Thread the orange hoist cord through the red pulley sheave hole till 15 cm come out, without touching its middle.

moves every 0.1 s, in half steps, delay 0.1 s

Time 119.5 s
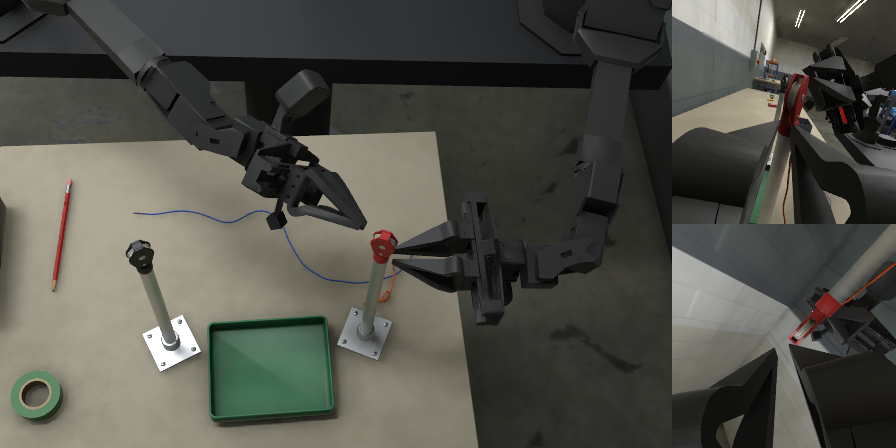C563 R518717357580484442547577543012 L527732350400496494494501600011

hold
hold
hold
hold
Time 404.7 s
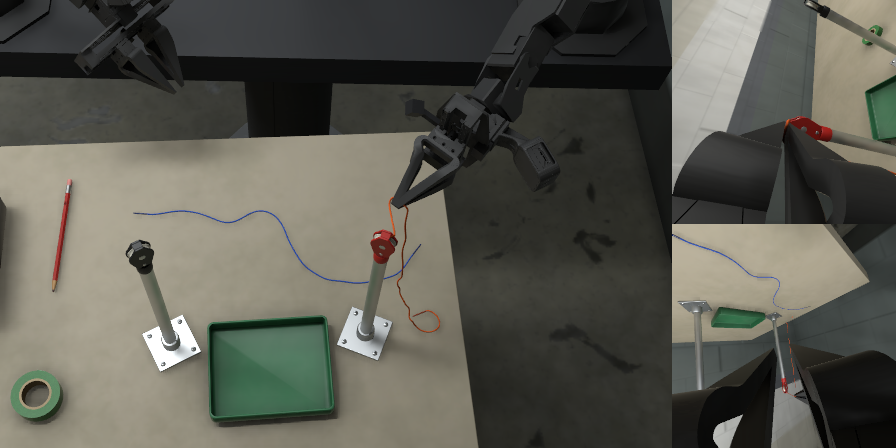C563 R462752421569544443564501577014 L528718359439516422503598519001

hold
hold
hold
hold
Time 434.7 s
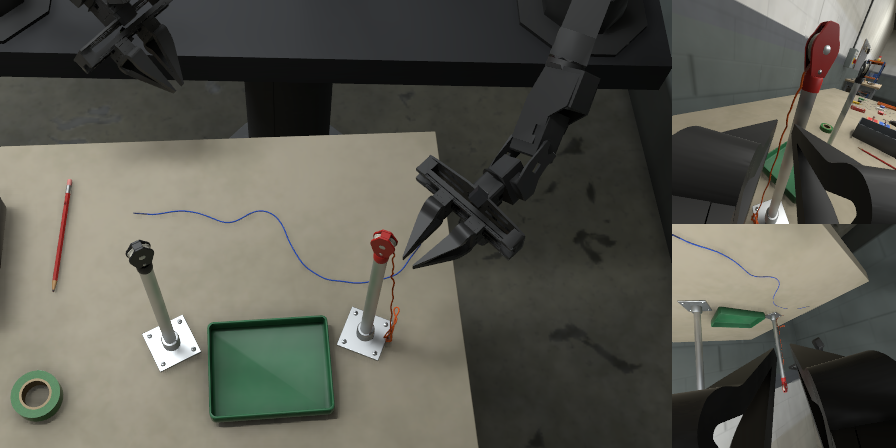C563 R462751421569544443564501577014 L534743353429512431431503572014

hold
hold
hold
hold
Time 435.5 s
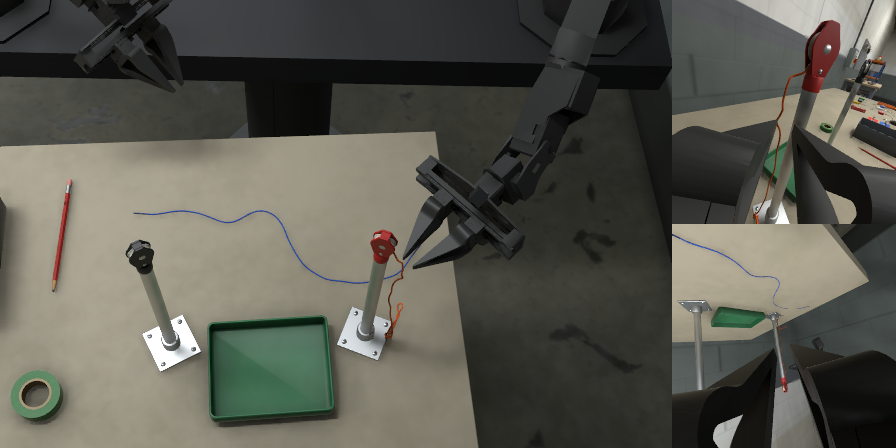C563 R462751421569544443564501577014 L534743353429513431430503572014

L480484497493484504500
L476480492496478509500
L475482490497476513500
L479482486499480512500
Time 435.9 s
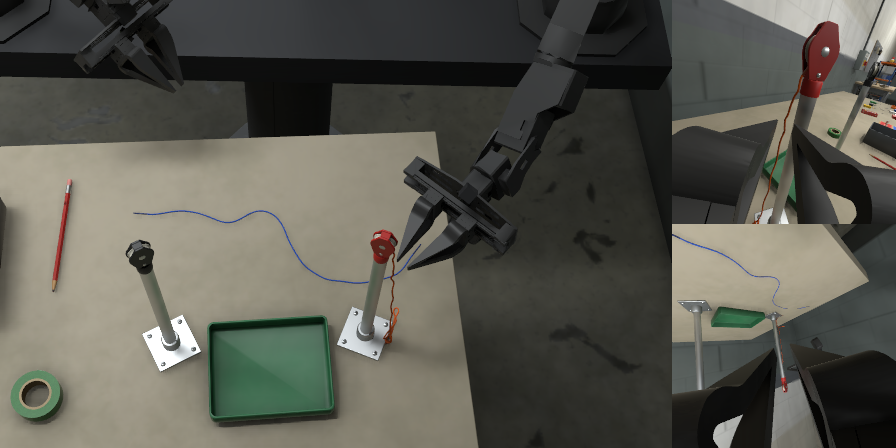C563 R462751421569544443564501577014 L531743353436510424424505565014

L483480480
L484476477
L487476480
L487476484
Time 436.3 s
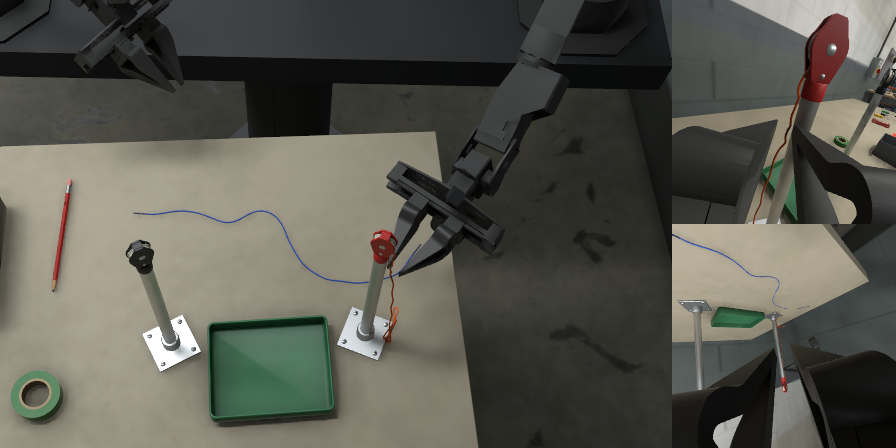C563 R462751421569544443564501577014 L529743350440509420420502560014

L487478488
hold
L491478496
hold
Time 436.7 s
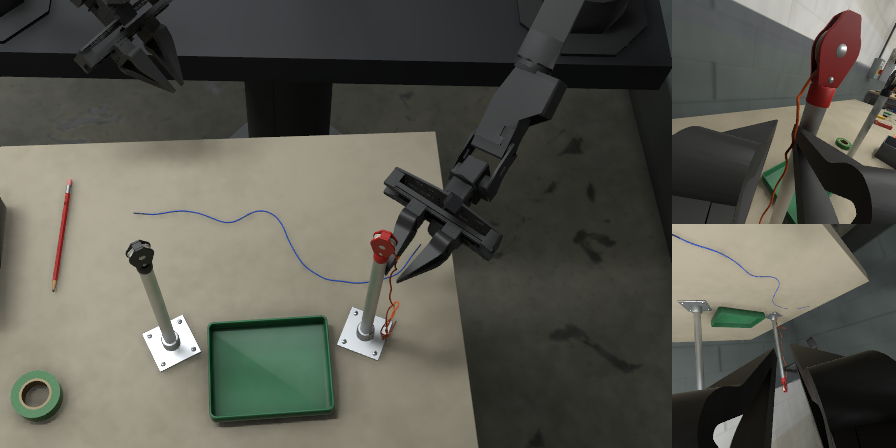C563 R462751421569544443564501577014 L528743349440509420420502560014

hold
hold
hold
hold
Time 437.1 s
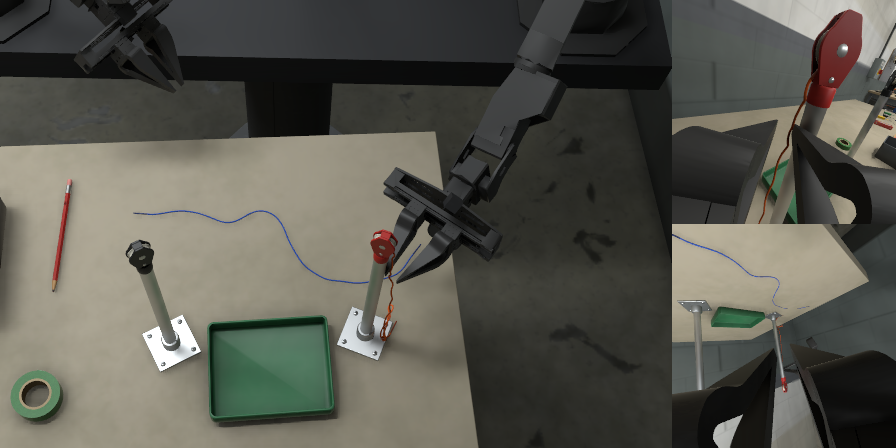C563 R462751421569544443564501577014 L528743349440509420420502560014

hold
hold
hold
hold
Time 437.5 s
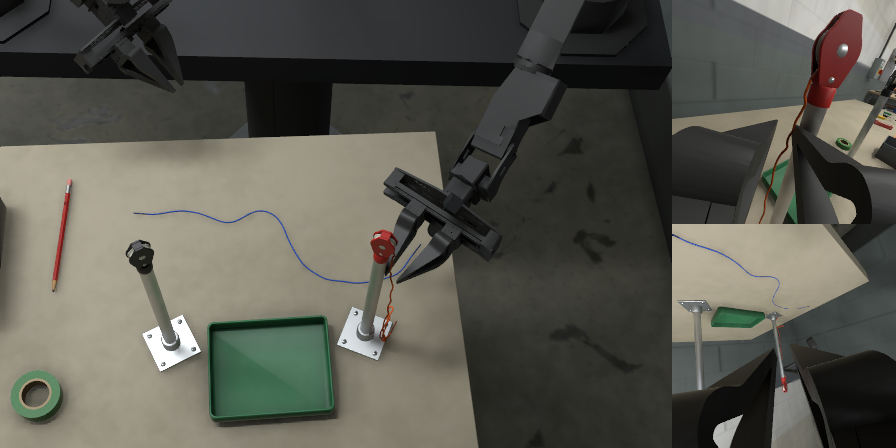C563 R462751421569544443564501577014 L528743349440509420420502560014

hold
hold
hold
hold
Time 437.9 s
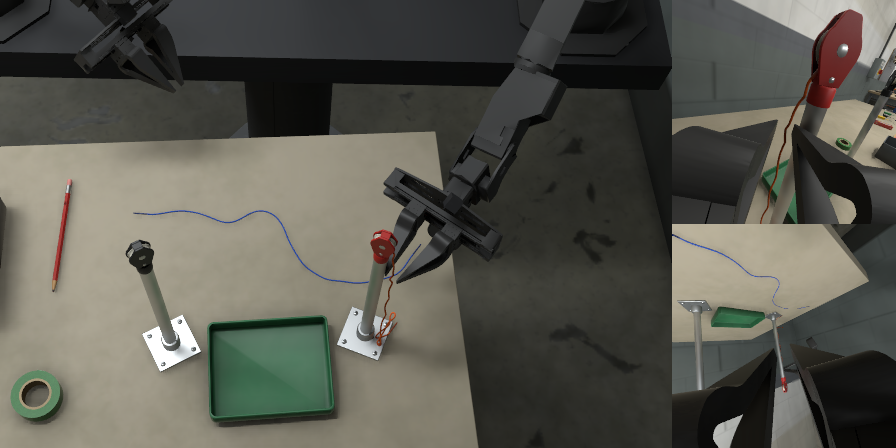C563 R462751421569544443564501577014 L528743349440509420420502560014

hold
hold
hold
hold
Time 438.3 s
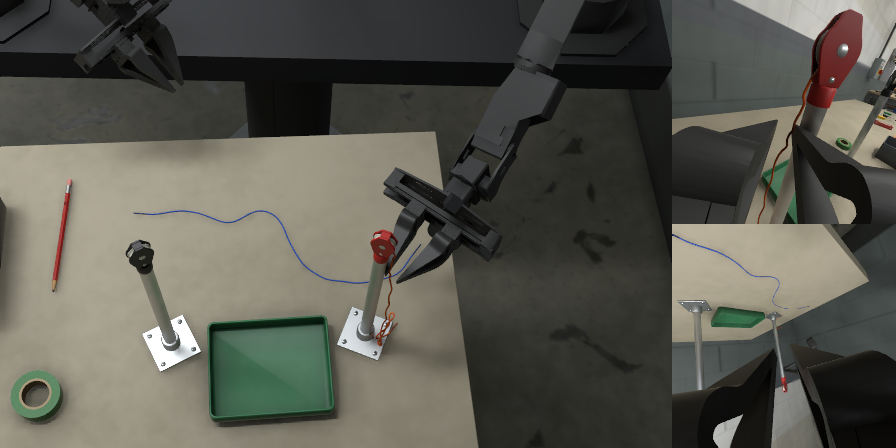C563 R462751421569544443564501577014 L528743349440509420420502560014

hold
hold
hold
hold
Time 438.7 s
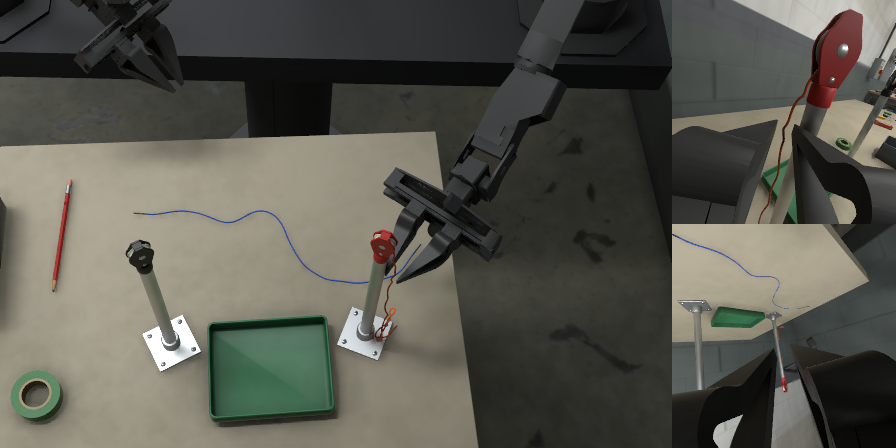C563 R462751421569544443564501577014 L528743349440509420420502560014

hold
hold
hold
hold
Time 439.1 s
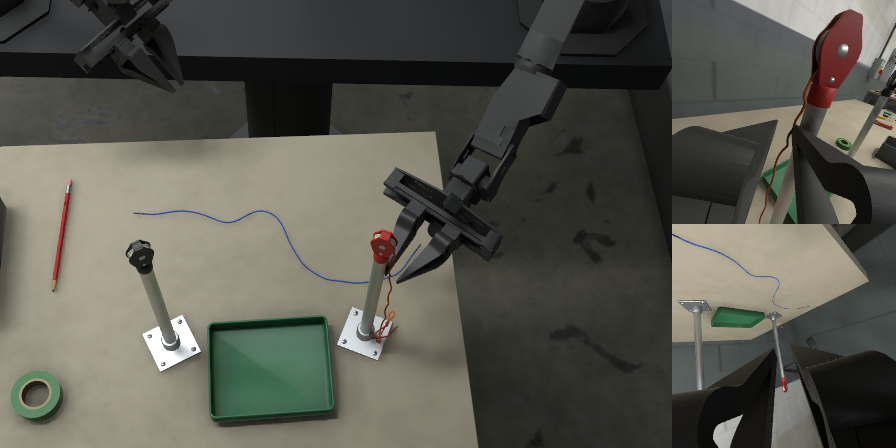C563 R462751421569544443564501577014 L528743349440509420420502560014

hold
hold
hold
hold
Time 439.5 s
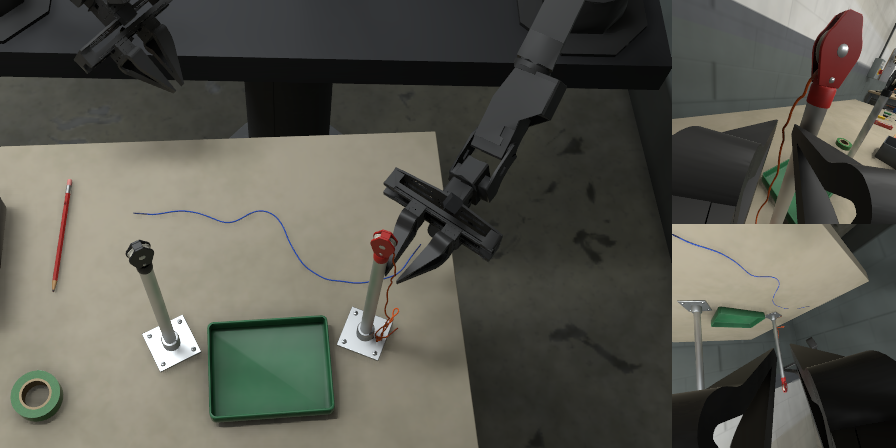C563 R462751421569544443564501577014 L528743349440509420420502560014

hold
hold
hold
hold
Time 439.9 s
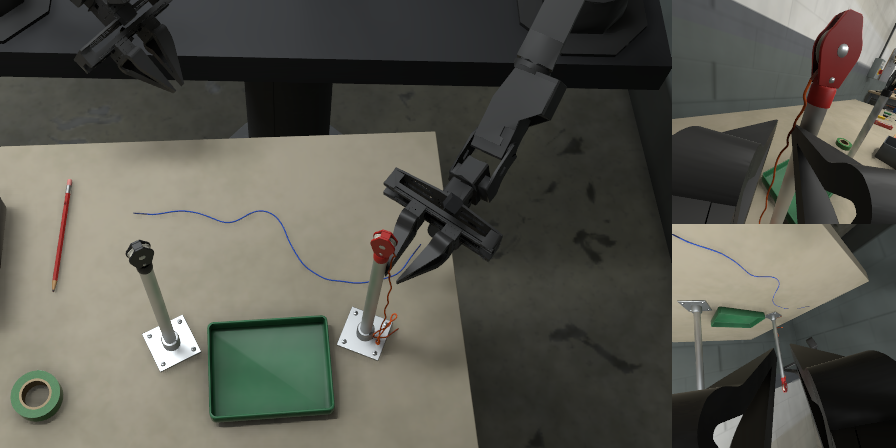C563 R462751421569544443564501577014 L528743349440509420420502560014

hold
hold
hold
hold
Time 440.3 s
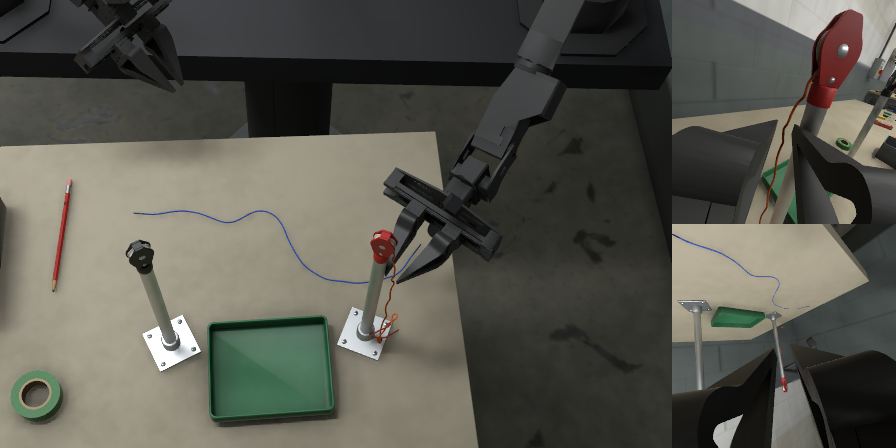C563 R462751421569544443564501577014 L528743349440509420420502560014

hold
L493470499495500503495
L495462498492500502500
L497452499488502499500
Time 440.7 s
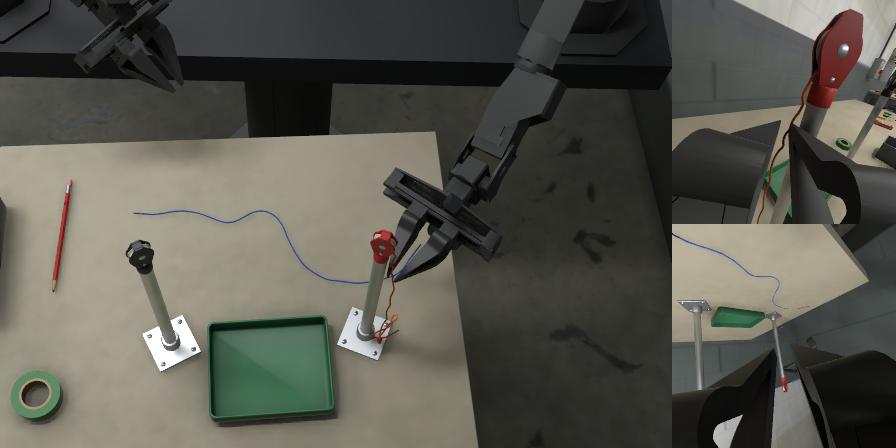C563 R462751421569544443564501577014 L528743349441509420420502560009

L499440498485502497500
L501434497478502489500
L505428497469502480500
L509422495463502472500
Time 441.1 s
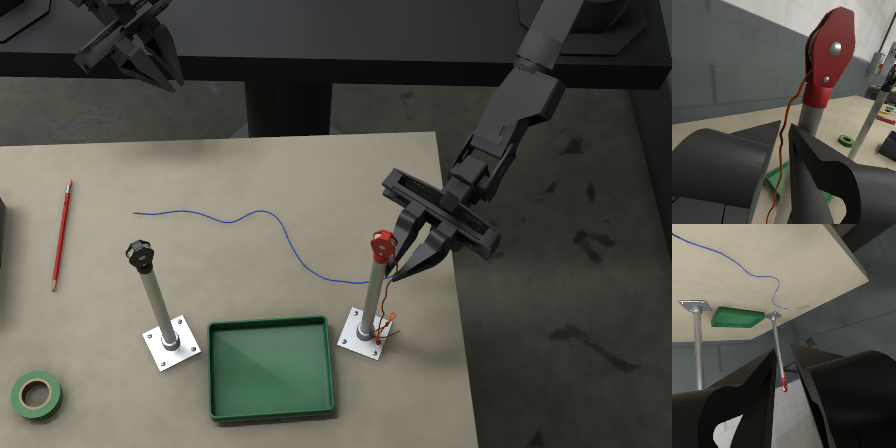C563 R462751421569544443564501577014 L528742348440510421421512561009

L512416496460502469500
L512414494460502469500
L512416494459500467500
L512416494459500467500
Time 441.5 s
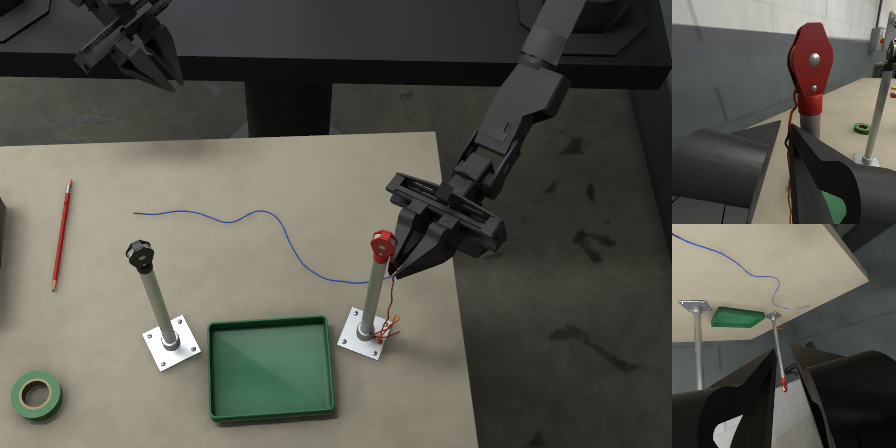C563 R462751421569544443564501577014 L529739348440508420428539558009

L512416496459500467500
L512416496460500469500
L512414496459500467500
L512414496459500467500
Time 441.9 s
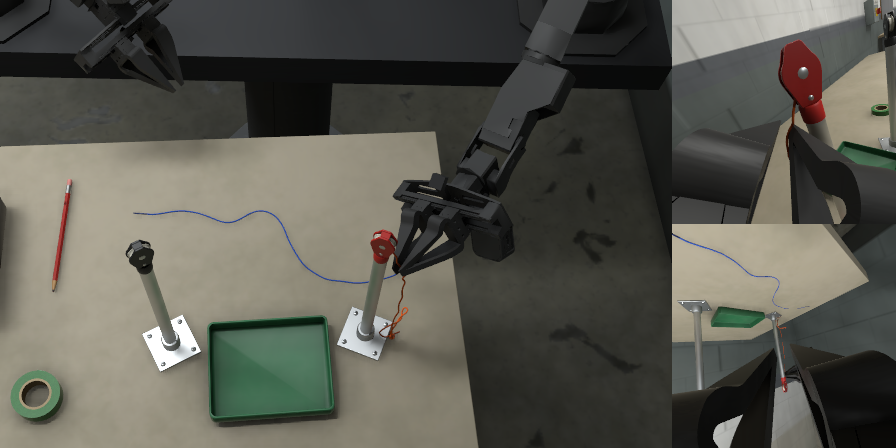C563 R462751421569544443564501577014 L530735347441507420440563549009

L510414497459500467500
L509414500459500467500
L507414501459500467500
L508414503459500467500
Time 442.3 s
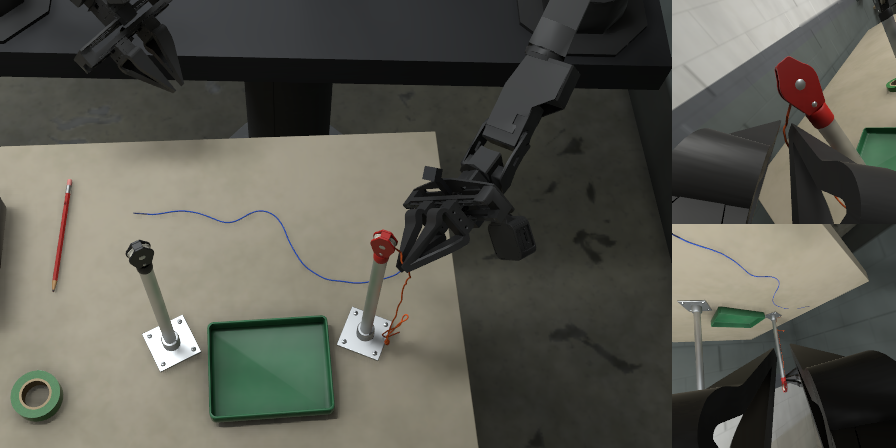C563 R462751421569544443564501577014 L531731346441505419456582536009

L508414503459500467500
L508414503459500467500
L506414504459500467500
L506414504459500467500
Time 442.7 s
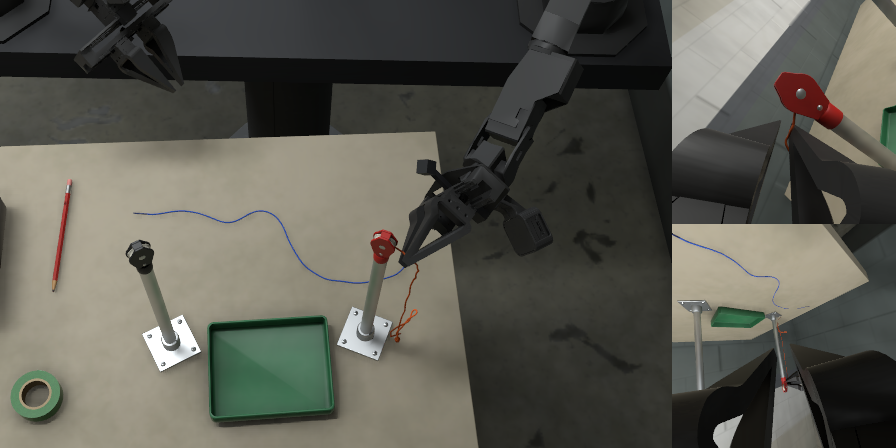C563 R462751421569544443564501577014 L531728346441503419476595521009

L505414506459502467500
L505416506463502472500
L505420506469500478500
L505426504474500484500
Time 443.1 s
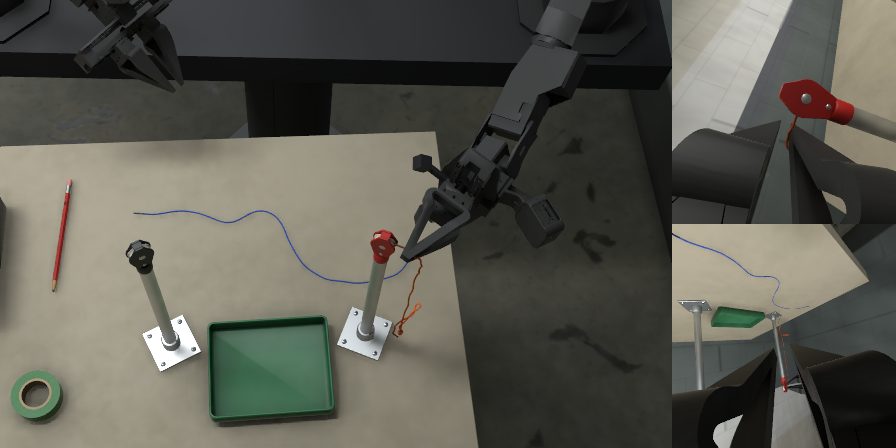C563 R462751421569544443564501577014 L531724346441502420495600506009

L503430505478500491500
L503434505483500497500
L504436507
hold
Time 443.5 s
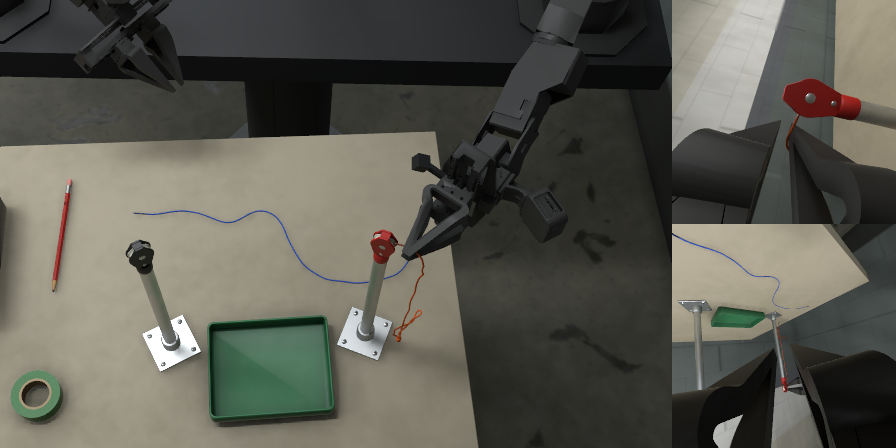C563 R462751421569544443564501577014 L531723346440501420501600501009

hold
hold
hold
hold
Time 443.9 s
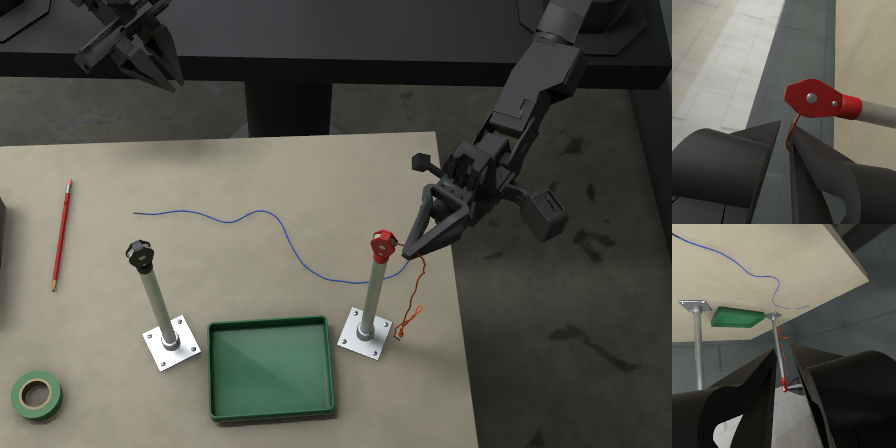C563 R462751421569544443564501577014 L531723346441501420501600501009

hold
hold
hold
hold
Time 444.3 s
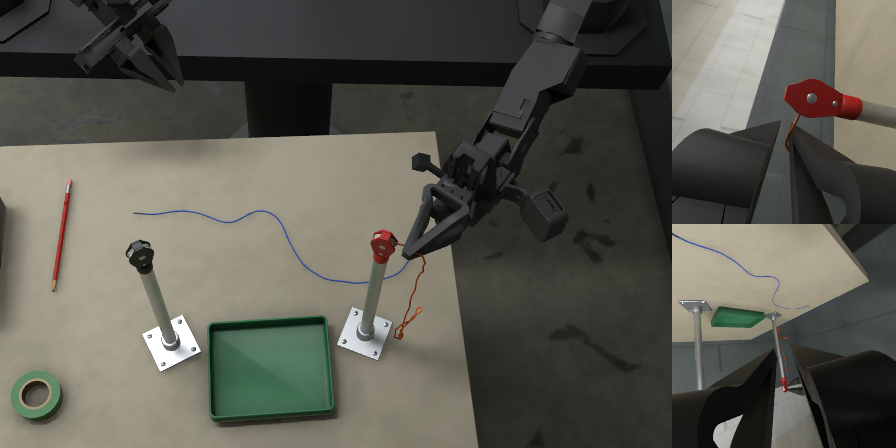C563 R462751421569544443564501577014 L531723346441501420501600500009

hold
hold
hold
hold
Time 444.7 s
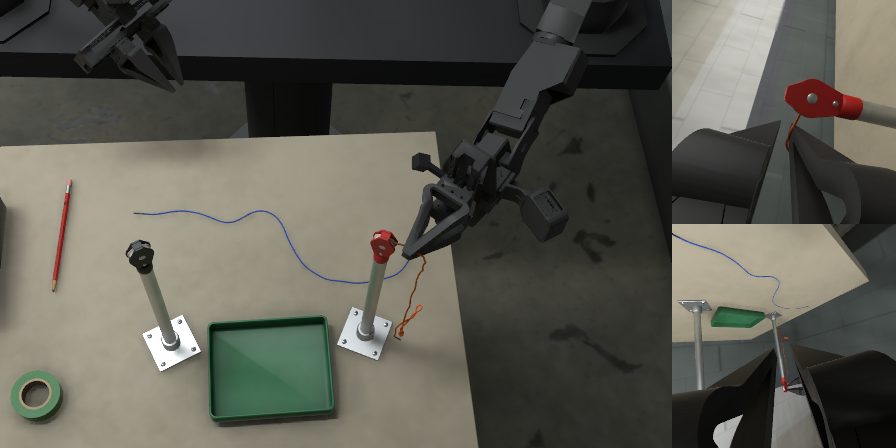C563 R462751421569544443564501577014 L531723346441501420501600500009

hold
hold
hold
hold
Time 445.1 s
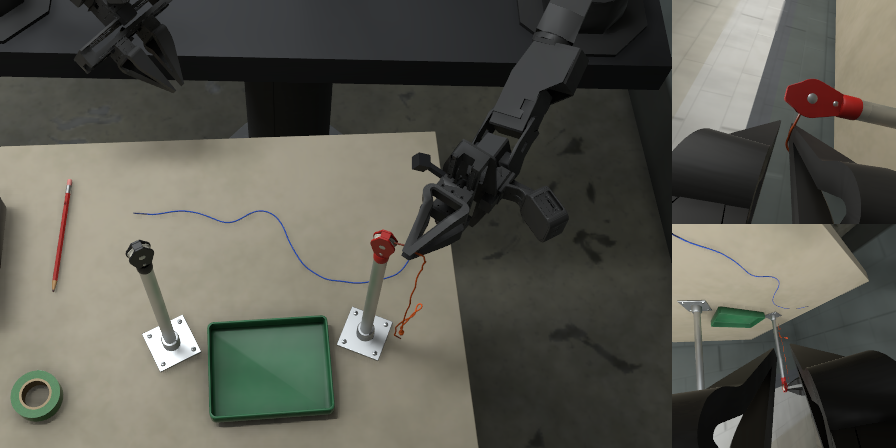C563 R462751421569544443564501577014 L531723346441501420501600500009

hold
hold
hold
hold
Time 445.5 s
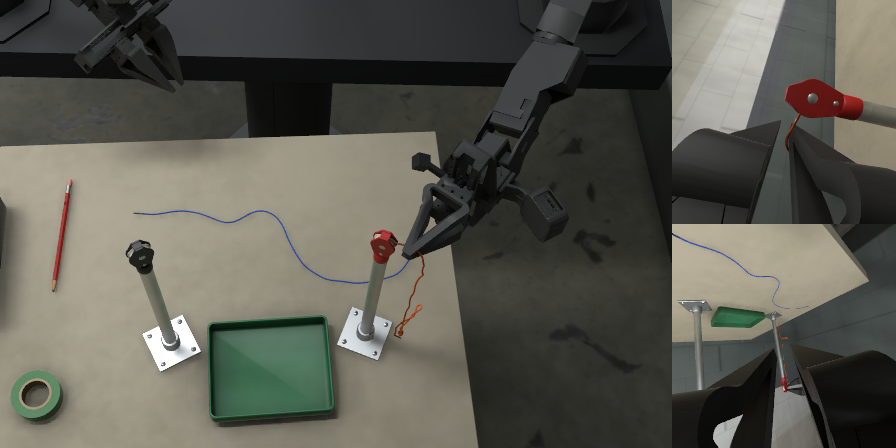C563 R462751421569544443564501577014 L531723346441501420501600500009

hold
hold
hold
hold
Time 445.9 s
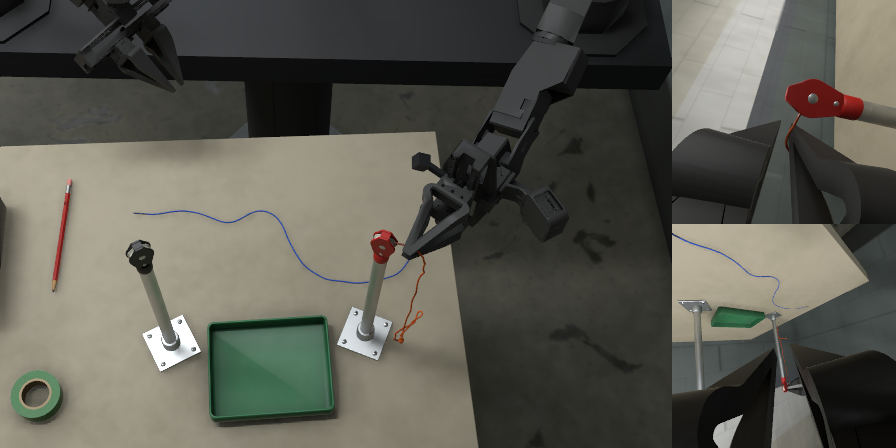C563 R462751421569544443564501577014 L531723346441501420501600500009

hold
hold
hold
hold
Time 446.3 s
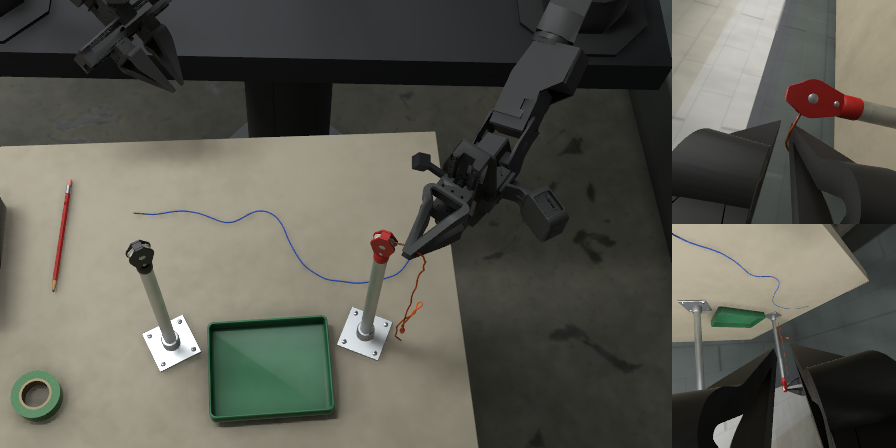C563 R462751421569544443564501577014 L531723346441501420501600500009

hold
hold
hold
hold
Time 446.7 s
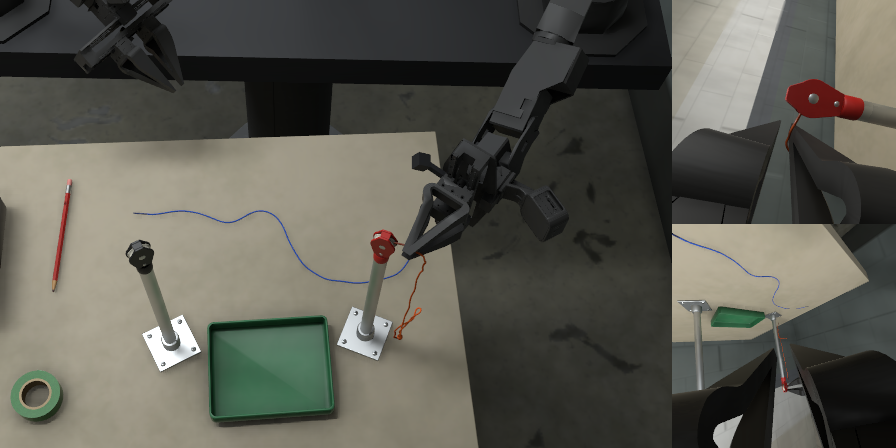C563 R462751421569544443564501577014 L531723346441501420501600500009

hold
hold
hold
hold
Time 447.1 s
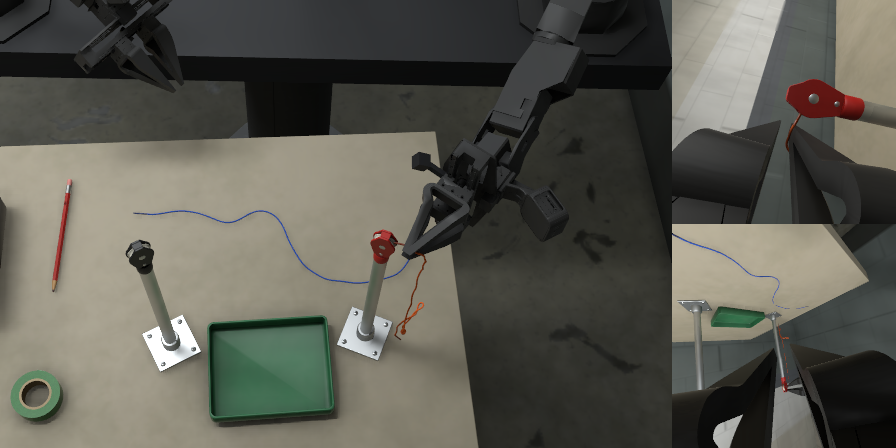C563 R462751421569544443564501577014 L531722346441501420501600500009

hold
hold
hold
hold
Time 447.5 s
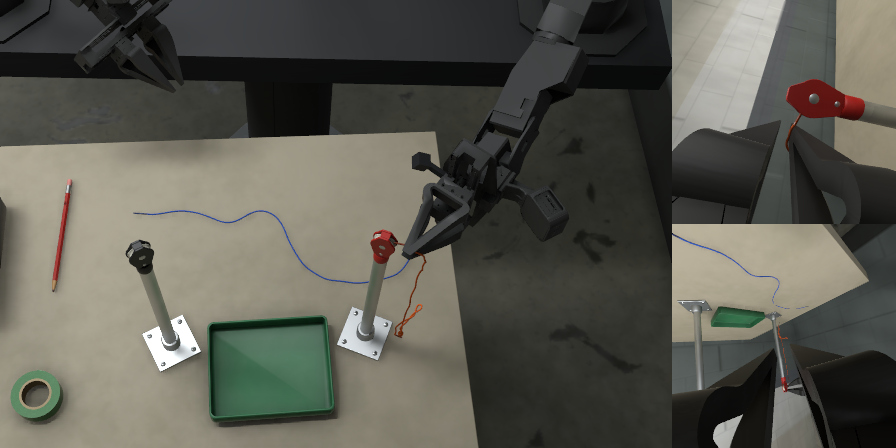C563 R462751421569544443564501577014 L531722346441501420501600500009

hold
hold
hold
hold
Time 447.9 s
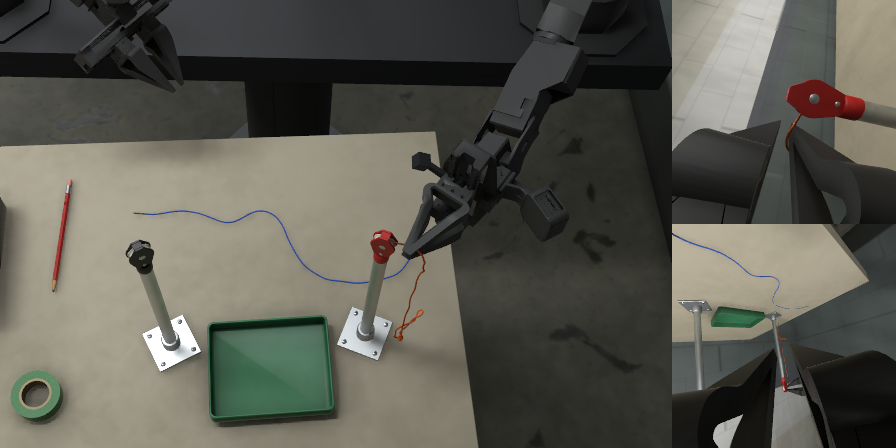C563 R462751421569544443564501577014 L531722346441501420501600500009

hold
hold
hold
hold
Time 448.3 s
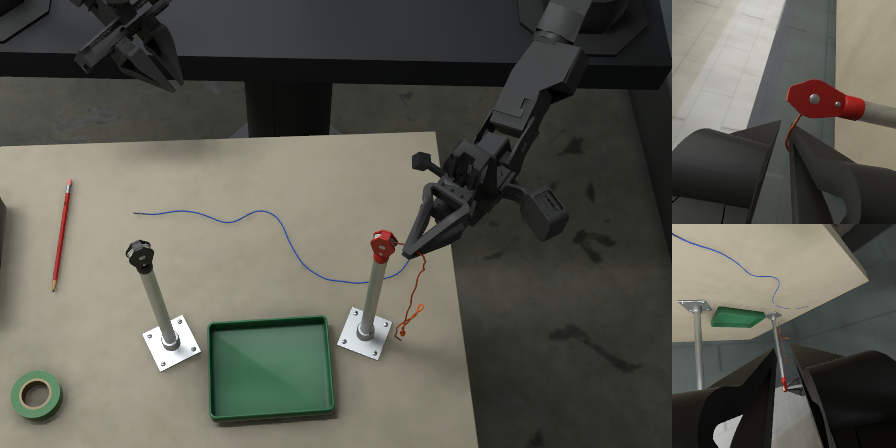C563 R462751421569544443564501577014 L531722346441501420501600500009

hold
hold
hold
hold
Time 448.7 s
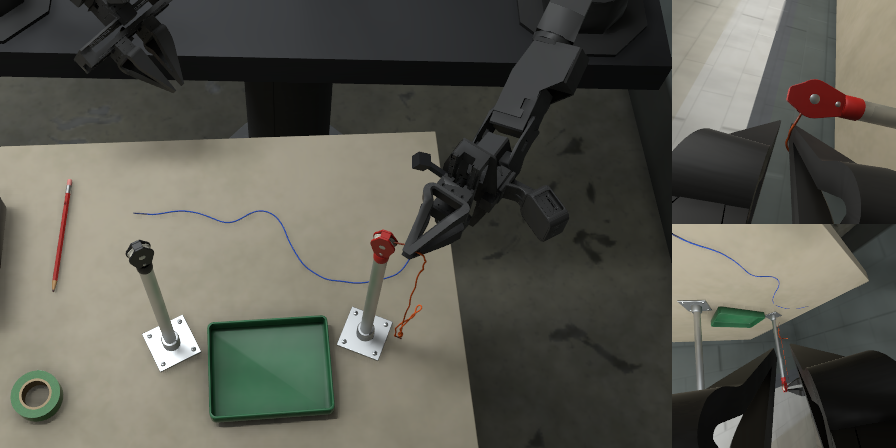C563 R462751421569544443564501577014 L531722346441501420501600500009

hold
hold
hold
hold
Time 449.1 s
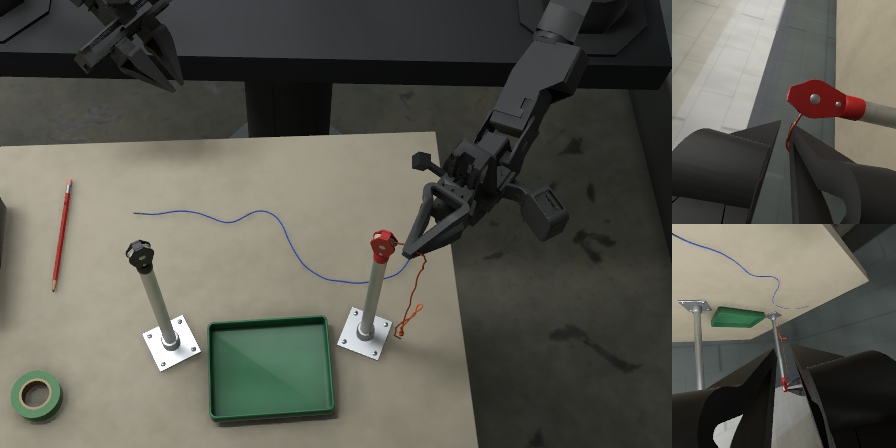C563 R462751421569544443564501577014 L531722346441501420501600500009

hold
hold
hold
hold
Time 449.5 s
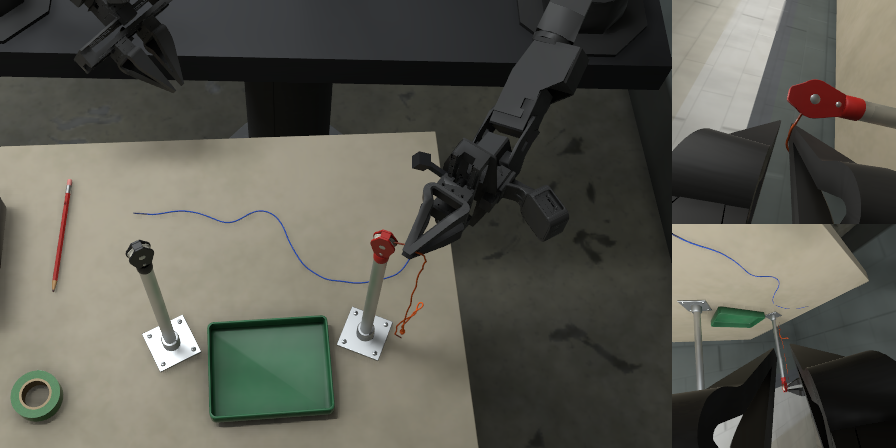C563 R462751421569544443564501577014 L531722346441501420501600500009

hold
hold
hold
hold
